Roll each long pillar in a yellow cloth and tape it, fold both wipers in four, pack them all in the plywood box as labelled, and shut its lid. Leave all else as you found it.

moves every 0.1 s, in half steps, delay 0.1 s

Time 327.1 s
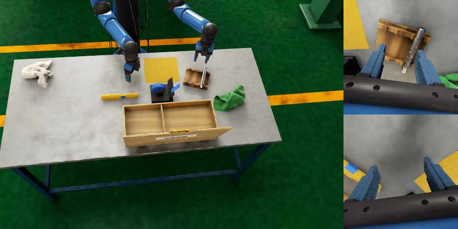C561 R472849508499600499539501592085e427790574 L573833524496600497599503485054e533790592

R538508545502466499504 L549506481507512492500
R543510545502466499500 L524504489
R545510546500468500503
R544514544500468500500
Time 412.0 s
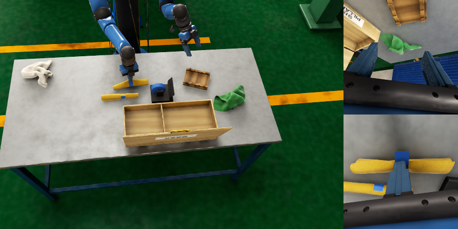C561 R467852501500600501593500536000e427795569 L556805520542585467561500579080e517802602

R499510503497518499500
R501512502497510499500
R500514500500502500500
R500514500
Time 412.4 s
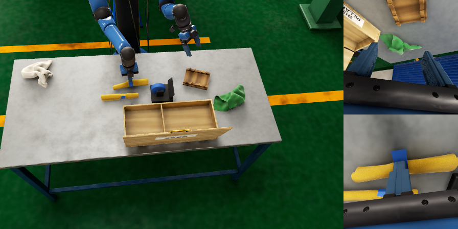C561 R467855501500600500596500528000e427796570 L556805520542585467561500579080e517802602

R500508500500500500500
R501504497
R499504494
R499504489
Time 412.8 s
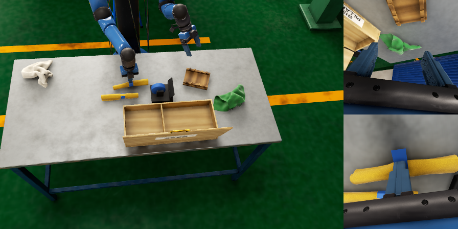C561 R467856500500600500596500528000e427795569 L556805520542585467561500579080e517802602

R501504486
R500504484
R500504484
R500504487
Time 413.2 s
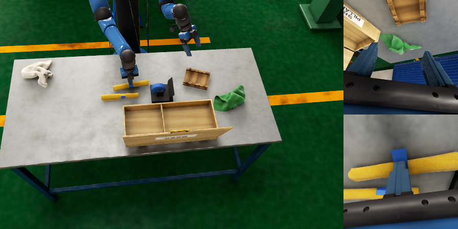C561 R467856497500600500596500528000e428794567 L556805520542585467561500579080e517802602

R500504487500502500500
R499504485
R500504484
R500504484
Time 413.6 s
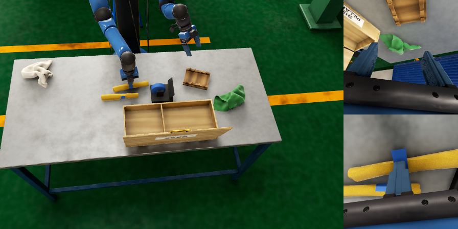C561 R468856494500600500596500527000e429792564 L556805520542585467561500579080e517802602

R499506485
R499506485
R499504485
R499506485
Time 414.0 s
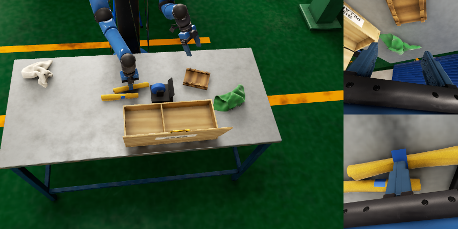C561 R468856490500600500596500527000e430790561 L556805520542585467561500579080e517802602

R499506485
R498506488501502502500
R498506492
R498506496500500500500
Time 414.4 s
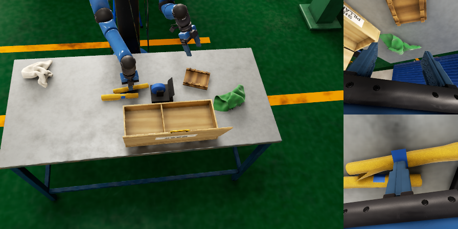C561 R468856488500600500597500526000e431788558 L556805520542585467561500579080e517802602

hold
hold
hold
R496500502
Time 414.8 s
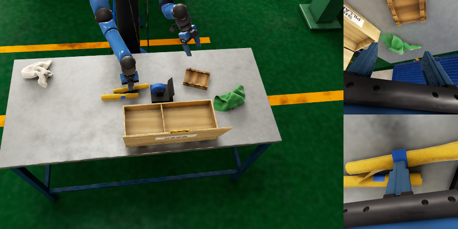C561 R468856488500600500597500526000e431788558 L556805520542585467561500579080e517802602

R496496502
R499492503496500500500
R499490507492500498500
R500490513489500497500
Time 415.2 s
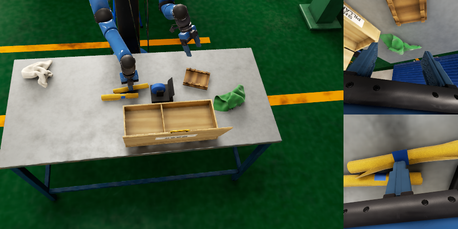C561 R468854488501600497597500526000e430790561 L556805520542585467561500579080e517802602

R500490516485500497500
R498494517482500496500
R497498515484502495500
R496504514484502495500
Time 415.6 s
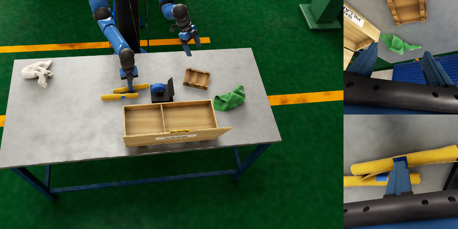C561 R467853492504599485597500525000e426796570 L556805520542585467561500579080e517802602

R496508514485500497500
R498508513487500498500
R498508508492500498500
R498510505495500498500
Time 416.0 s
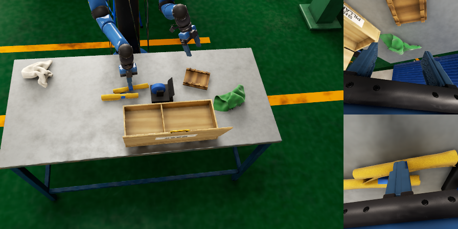C561 R467855494506597476597500525000e423799577 L556805520542585467561500579080e517802602

R500512500
R500512500
R500508500
R499504498
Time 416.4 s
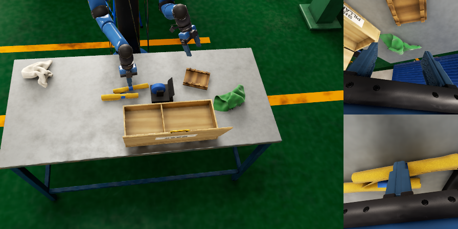C561 R467857494507596474597500525000e422799578 L556805520542585467561500579080e517802602

R500504496
R501502490
R502502487
R503502485
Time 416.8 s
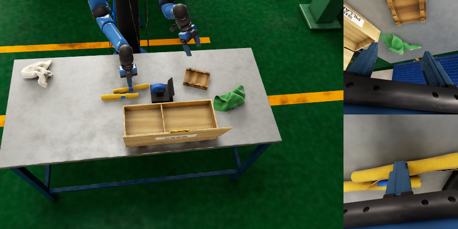C561 R467856493507596474597500525000e423799576 L556805520542585467561500579080e517802602

R503502485
R501502486
R502502487
R501502486
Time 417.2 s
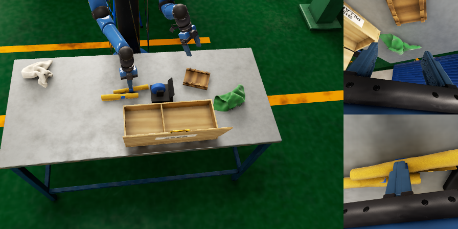C561 R468856490507596475597500525000e424798574 L556805520542585467561500579080e517802602

R501502486
R501502486
R502502487
R502500487
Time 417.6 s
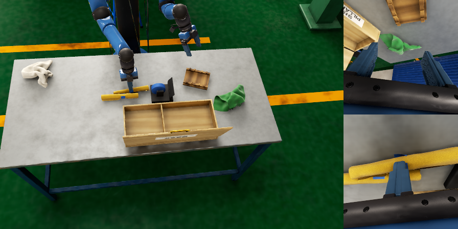C561 R469856487507596475597500525000e425796571 L556805520542585467561500579080e517802602

R503500485
R503502485
R501500486
R502500487
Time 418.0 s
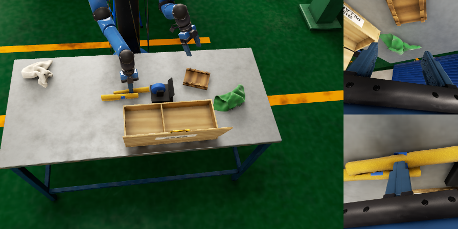C561 R469855484506597475597500525000e427795568 L556805520542585467561500579080e517802602

R502502492
hold
R499502498
hold
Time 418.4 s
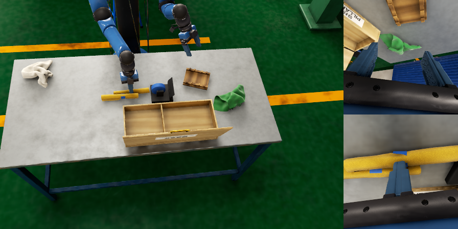C561 R469855483506597475597500525000e427794567 L556805520542585467561500579080e517802602

hold
hold
hold
hold
hold
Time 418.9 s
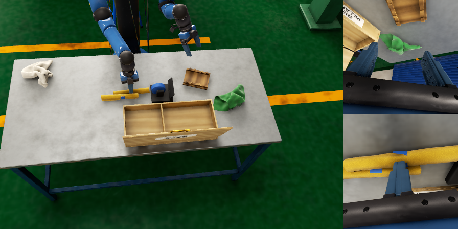C561 R469855483506597475597500525000e427794567 L556805520542585467561500579080e517802602

R500484504 L513502500501504502500
R497464511499498498510 L528506501503508501497
R492442518492492498508 L545508503504512503500
R482428526485486494514 L557508505504514503500
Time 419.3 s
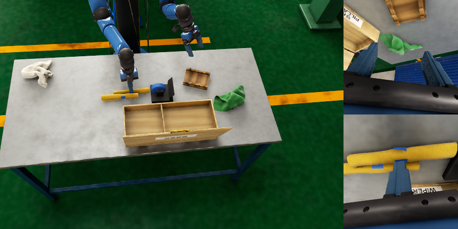C561 R468848485508596473596500527000e425796571 L561807520539586467566499575077e519802602

R471424531481484494500 L562506505504514503500
R461426533480484493517 L560508502502516504496
R457430530480482493500 L559508500502516504500
R460436526480482493519 L561508499504516503500
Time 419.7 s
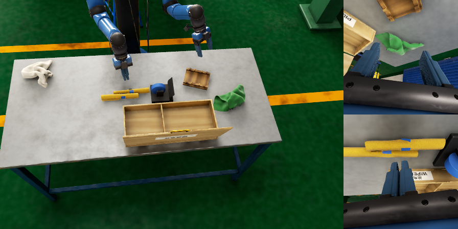C561 R461832491518590460592499540020e417802583 L575808521532588464574500567073e525801600

R465440524483480489500 L562508496505516504500
R469442523486478487503 L562508496505514504496
R470442525486476487500 L562508496504514503500
R471442527486476487504 L561508494504516503500
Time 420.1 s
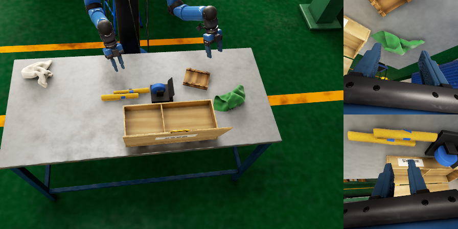C561 R454819497533583454584497554028e411804592 L589811520525590464582500558069e533798596

R470444525486478487500 L561506494505514502500
R470448525486478487504 L560506493505514502497
R472450524486476487500 L559506491505514502500
R474450523488476486504 L561506490505514502500
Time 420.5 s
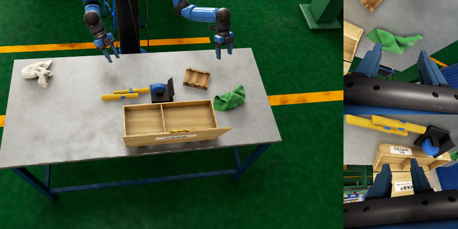C561 R447807503549573453572496569036e408805598 L602812518520592465588500548066e542794591

R474452523488478486500 L561506490505516502500
R473454521486478487504 L560506488505516502496
R474456523486476487500 L560506486505514502500
R474460523485476485504 L560506486505514502500
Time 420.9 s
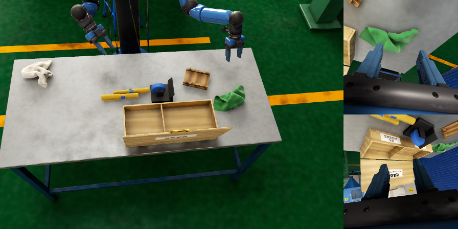C561 R441796508564563456559496581044e406805599 L616814515514593467593499537062e553787586

R475462521485478485500 L559504484506514503500
R476466518488478486500 L557504483505514502500
R480474513490482490500 L547504486503512501500
R487482509493488492500 L534502491503508501497
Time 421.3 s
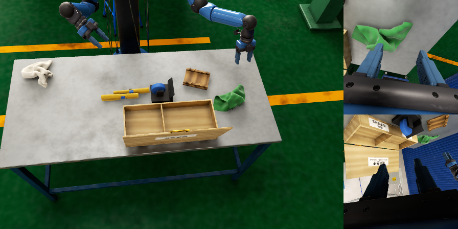C561 R436789512576552462545500589048e405805598 L628815512508595470596500527062e563776580

R494490506496492497500 L518500495
R499496503499498498503
R501500502500500500500
L498498501
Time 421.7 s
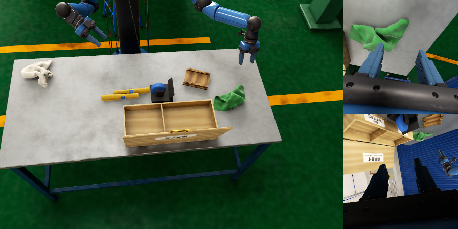C561 R435788512579550463542500591051e405805597 L630815511508595470597500526059e565774579

hold
hold
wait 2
R499500498
hold
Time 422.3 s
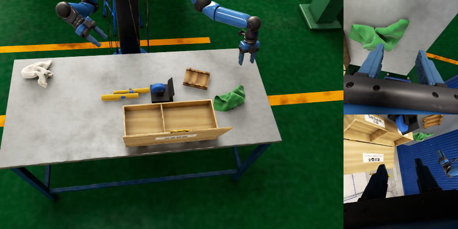C561 R435788512578550463542500591051e405805597 L630815511508595470597500526059e565774579

R500500500
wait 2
R500504500 L500504500
R500514500e499516498 L500514500e502514499
R500528500e498532496 L500528500e502532499
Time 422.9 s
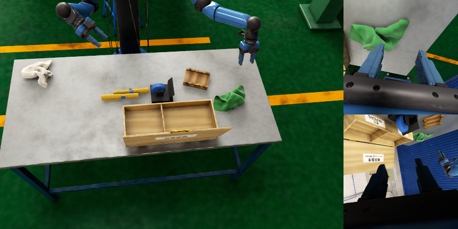C561 R435789512578550463542500591051e405806597 L630817511508595470597500526059e565775579

R500540500e500542500 L500540500e500542500
R500550500e501542506 L500550500e498542501
R500550500e501540506 L500550500e498542501
R500542500e501540502 L500542500e500540500
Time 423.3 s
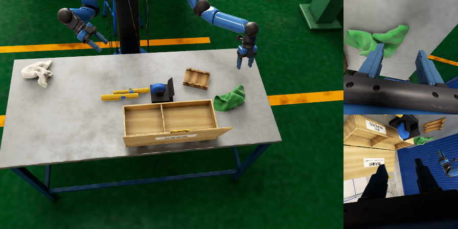C561 R436800512578550463542500591051e405815598 L630827511508595470597500526059e565785579

R500538500e499540498 L500536500e500538500
R500538500e500540500 L498538501e500540500
R500538500e500540500 L500538500e500540500
R499540503e500540500 L500538500e500540500
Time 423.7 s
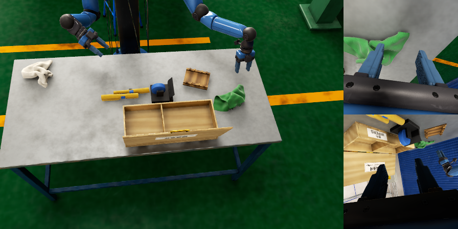C561 R436809512578550463542500591051e405824598 L630836511508595470597500526059e565793579

R499540503e500540500 L500538500e500540500
R500532500e499540494 L500532500e502538499
R500518500e497532490 L500520500e502530499
hold
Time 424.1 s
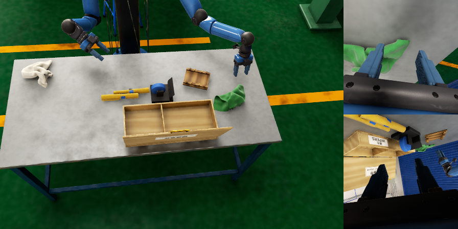C561 R436815512578550463542500591051e405832597 L630843511508595470597500526059e565801579

hold
hold
hold
hold
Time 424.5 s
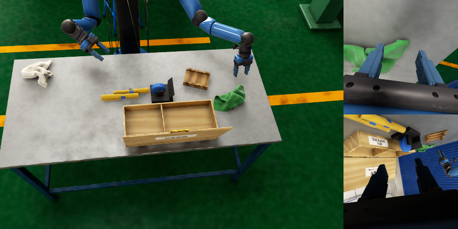C561 R435815512578550463542500591051e405832597 L630843511508595470597500526059e565802579

R500504500 L498504501
R500516500e499518498 L498516501e500518500
R500532500e499536498 L500532500e502534499
R500542500e499544498 L500542500e502542499
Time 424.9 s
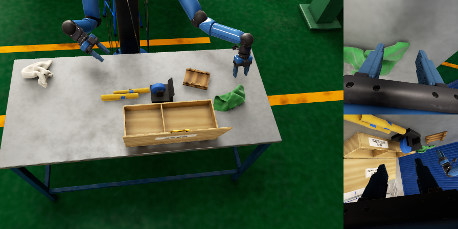C561 R435819512578550463542500591051e405836597 L630847511508595470597500526059e565805579

R500542500e500542500 L502540499e500540500
R500536500e499538498 L500534500e500538500
R500520500e498524496 L500520500e500522500
hold
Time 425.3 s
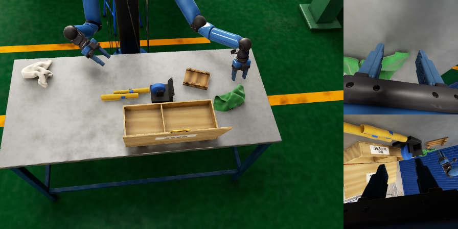C561 R436827512578550463542500591051e405844597 L630854511508595470597500526059e565813579

hold
L499500503
hold
L500500500500500500495
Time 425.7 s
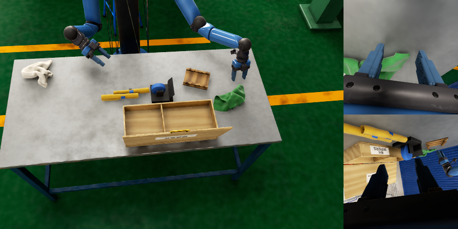C561 R436827512578550463542500591051e405844597 L630854511508595470597500526059e565813579

L503500496
L505500493503504501484
L509500486504506500500
L513498482504508500476
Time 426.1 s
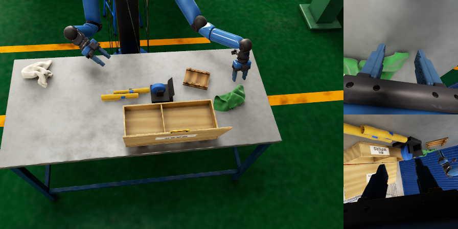C561 R436827512578550463542500591051e405844597 L631854509507596472597500523043e567810577

L515498478505508502500
L515500478505508502500
L514502479505508502500
L510506481505510502500
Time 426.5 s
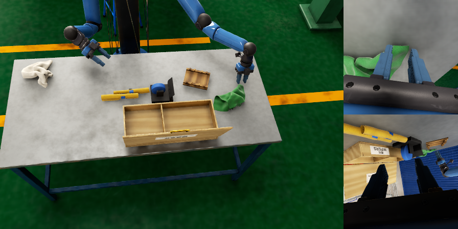C561 R436827512578550463542500591051e405844597 L634855505504597475599500517031e572799572

L508508485504508500500
L506510490503506501500
L503510494502504499500
L503510496
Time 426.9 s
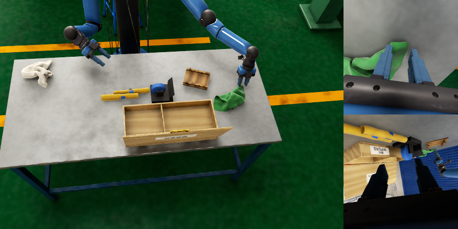C561 R436827512578550463542500591051e405844597 L636857502503597478599500512031e575790568

L499512498500500500500
L500510500
L500510500
L500510500
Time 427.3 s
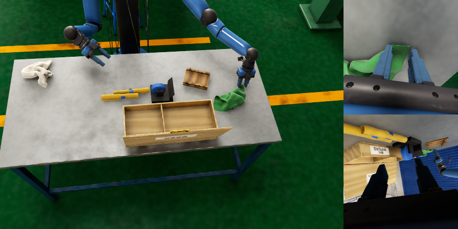C561 R436827512578550463542500591051e405844597 L636859502502598478599500512031e575788567

L500508500
hold
hold
hold
hold
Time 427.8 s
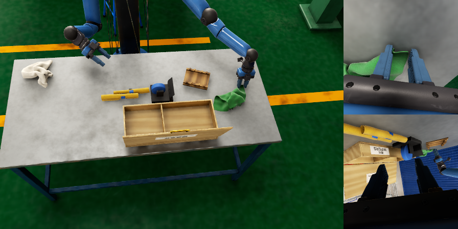C561 R436827512578550463542500591051e405844597 L636860502503597478599500512031e576787567

L500500500
L500502500500500500495
hold
L499500498
L499502498
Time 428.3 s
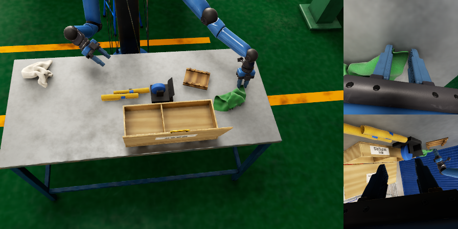C561 R436827512578550463542500591051e405844597 L636861502503597478599500512026e576786567

L500502500
hold
hold
L500504500
hold
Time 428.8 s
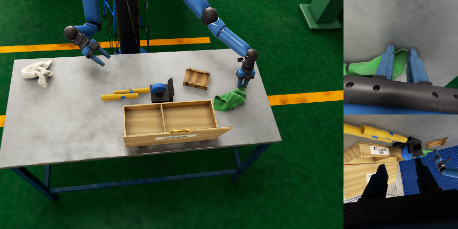C561 R436827512578550463542500591051e405844597 L636861502503597478599500512026e576785566

hold
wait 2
L500502500
hold
hold
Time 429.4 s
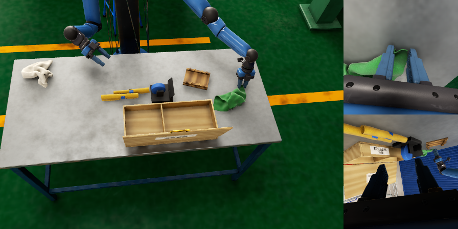C561 R435827512578550463542500591051e405844597 L636861502502597478599500512026e576785566

L500504500
hold
L500502500
hold
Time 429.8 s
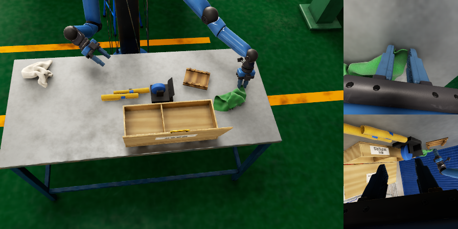C561 R435827512578550463542500591051e405844597 L636861502503597478599500512026e576785566

hold
L500504500
hold
hold
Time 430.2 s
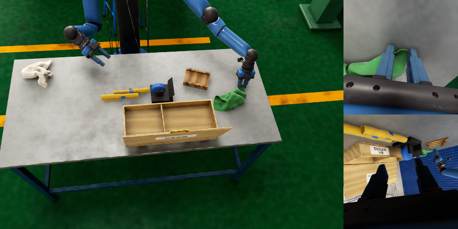C561 R435827512578550463542500591051e405844597 L636861502503597478599500512026e576784566

hold
L500502500
hold
hold
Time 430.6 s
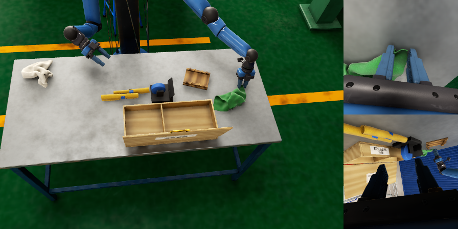C561 R435827512578550463542500591051e405844597 L636861502502597478599500512026e576785566

L500504500
hold
hold
hold
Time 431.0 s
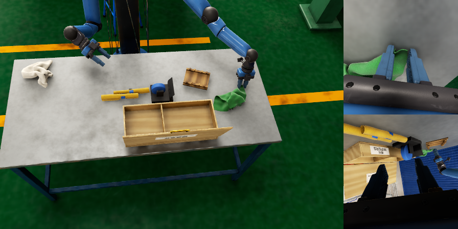C561 R435827512578550463542500591051e405844597 L636861502503597478599500512026e576784566

L500502500
hold
hold
L500504500
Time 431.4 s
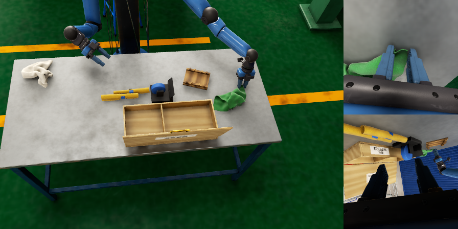C561 R436827512578550463542500591051e405844597 L636861501502597478599500512026e576785566

hold
hold
hold
hold
L500502500
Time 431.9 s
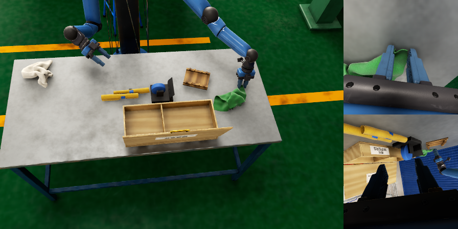C561 R435827512578550463542500591051e405844597 L636861502503597478599500512026e576785566

hold
hold
L500504500
hold
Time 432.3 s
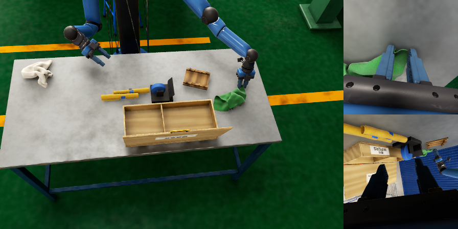C561 R435827512578550463542500591051e405844597 L636861502503597478599500512026e576785566

hold
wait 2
L500502500
hold
hold
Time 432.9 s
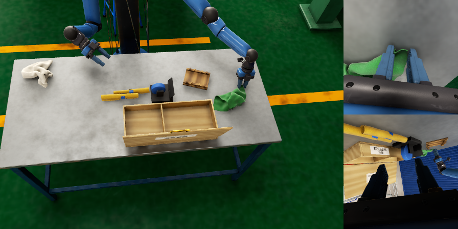C561 R435827512578550463542500591051e405844597 L636861502502597478599500512026e576785566

L500504500500500500493
hold
hold
L500504500500500500504
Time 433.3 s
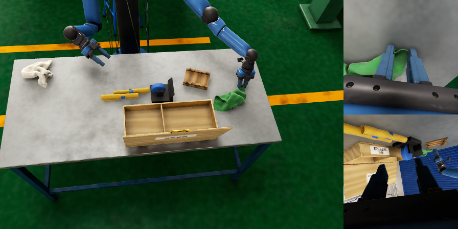C561 R435827512578550463542500591051e405844597 L636861502503597478599500512020e577784566

hold
hold
L500502500500500500496
hold
